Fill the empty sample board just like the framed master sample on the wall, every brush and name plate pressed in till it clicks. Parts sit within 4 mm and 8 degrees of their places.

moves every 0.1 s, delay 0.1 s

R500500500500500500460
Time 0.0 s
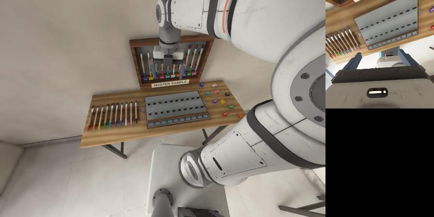C557 R502587349500600501600500491110e536514263

R498501500500500500460
R496504500500500500460
R489509499500499500500
R479514498500498500460
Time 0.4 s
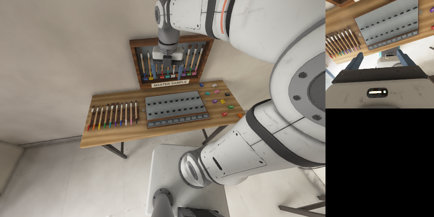C557 R500589348501600501600500492091e535514264

R470520498500497500460
R464524498500497500460
R462528498500497500460
R461531497500496501460
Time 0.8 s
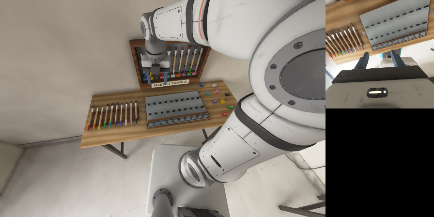C557 R486599348501600501600499496055e531515270

R460535497500496501467
R460537498500496501500
R460539498500497500500
R461540497500497500500
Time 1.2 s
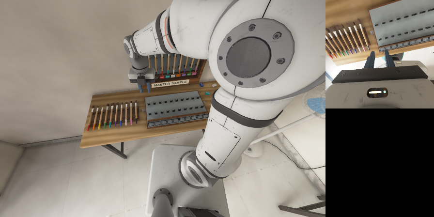C557 R469614347501600501600499502022e521517280

R461541497500496501500
R461541498500496501500
R461541498500497501500
R460540498500497501500
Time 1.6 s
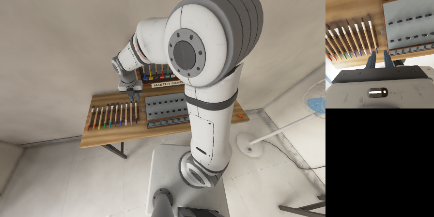C557 R453631345501600500600499507022e508523290

R460538498500496501500
R460535498500496501500
R461533498500497501500
R462529498500497501500
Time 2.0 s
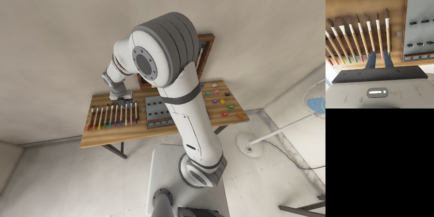C557 R436646344500600500599500512022e493531297

R468525499500497501500
R476521499500497500500
R486515500
R493510500
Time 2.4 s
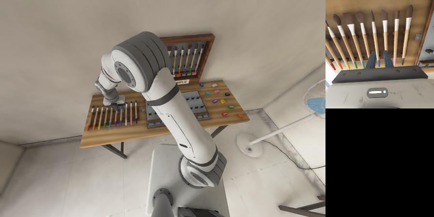C557 R425655344501600500599499516022e484539301

R499505500
R500502500
hold
hold
R500500499
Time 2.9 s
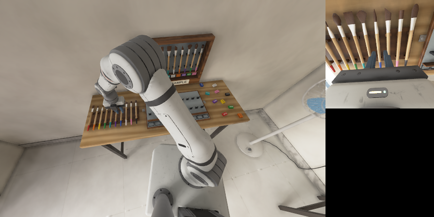C557 R425657344500600500599500515022e483540301

R499505498
R499510497
R499516497
R499519497
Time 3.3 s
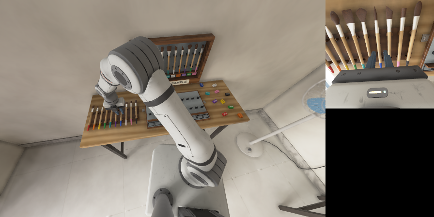C557 R424661343500600500599500516022e481541302

R499517498
R500511500
hold
R500501500
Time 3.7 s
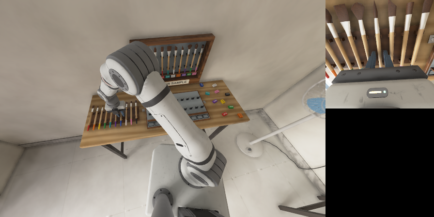C557 R424666342500600500599500516022e479543303

hold
R500500500500500501478
hold
R500499500500500500500
hold
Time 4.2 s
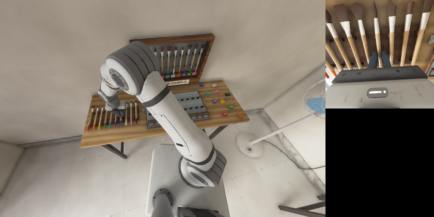C557 R424666342500600500599500515010e480543303

R500500500
hold
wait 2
R500495500
R500490500
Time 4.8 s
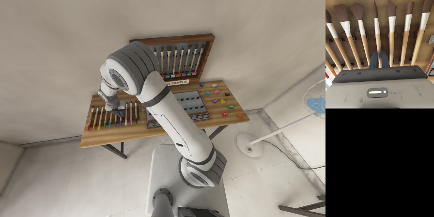C557 R424666342500600500599500516009e480543303

R501483500
R504479501
R513476503500500502500
R523477506499500503500
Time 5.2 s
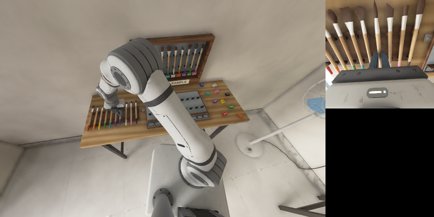C557 R427657343499600500599501515009e485538301

R534481508499500504500
R542487510499500504500
R546493511499500505500
R546497512499500505500
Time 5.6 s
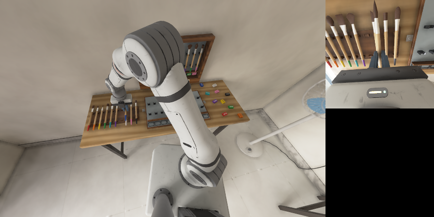C557 R440652346493600499599507516009e497531300

R546501513500500505500
R546503512500500504500
R545506511499500504500
R542508511499500504500
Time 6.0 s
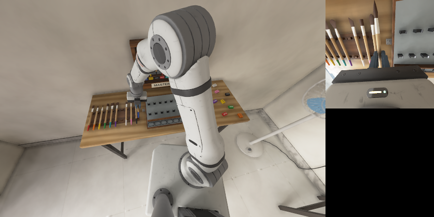C557 R459652352486599498598514516009e508527301

R534509509500500503500
R524508505500500502500
R512507502500500501500
R504505501
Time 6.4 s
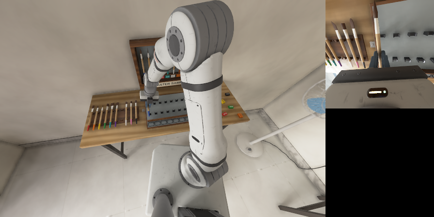C557 R472656355481598497597519516009e513527304

hold
R500501500
hold
hold
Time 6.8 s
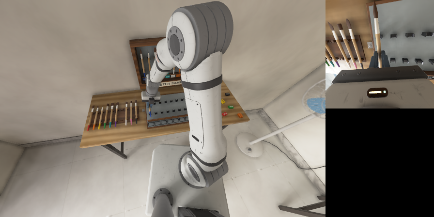C557 R473657355481598497597519516009e513528305

R499501499
R497503497
R498507497
R499509497
R501510497
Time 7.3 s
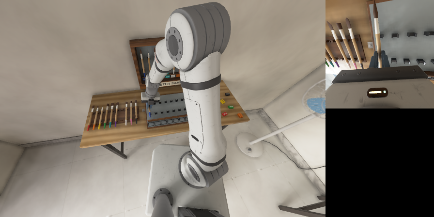C557 R472659354481598497597519516009e511529306

R500510497
R500510499
R500509499
R500507500
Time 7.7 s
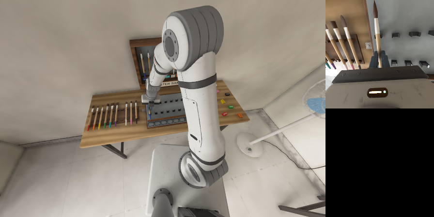C557 R472664353481598497597519516010e510530308

R500506500
R500507500
hold
hold
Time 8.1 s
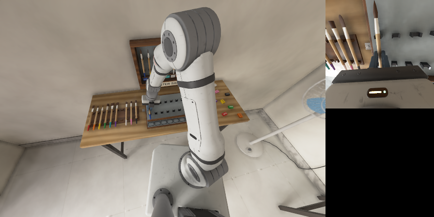C557 R472664353481598497597519516009e510530309

R500502500
R500498500
R500497500
hold
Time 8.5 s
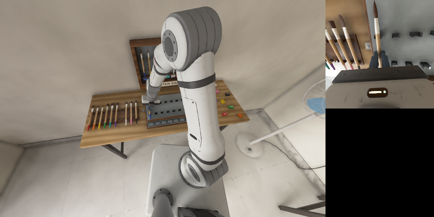C557 R472664353481598497597519516009e510530308

hold
R500498500
R500499500500500500513
hold
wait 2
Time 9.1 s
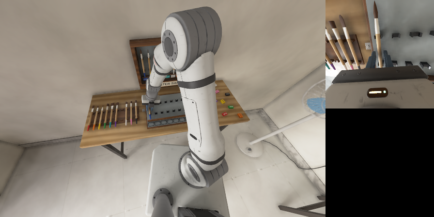C557 R472663353481598497597519516022e510530308

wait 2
R500497500
R500492500
R498486500
R495483499
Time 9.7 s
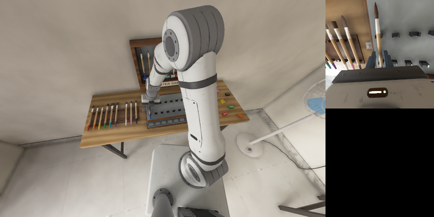C557 R472660353481598497597519516022e511529306

R485481497500500499500
R473481494500500498500
R460485492501500497500
R450490491501500497500
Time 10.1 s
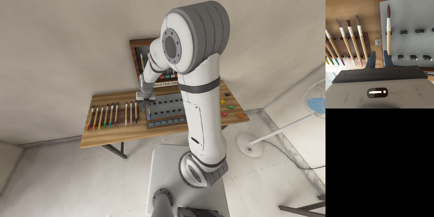C557 R461653351484599498597516516022e508527301

R445495490500500497500
R444499489500500496500
R445500489500500496500
R445500489501500497500
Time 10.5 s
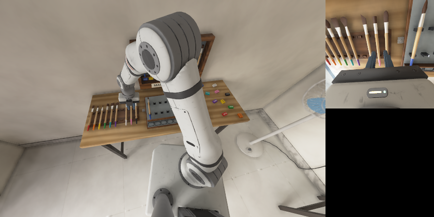C557 R438652347490599498598511516022e496532300

R445500489501500497500
R444500489500500497500
R444502490500500497500
R445505490500500497500
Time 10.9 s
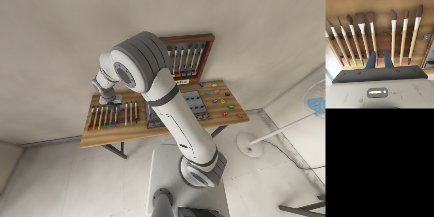C557 R415652342495600499599505515022e481540300

R446508489501500497500
R449510490501500497500
R459511492
R472511495500500499500
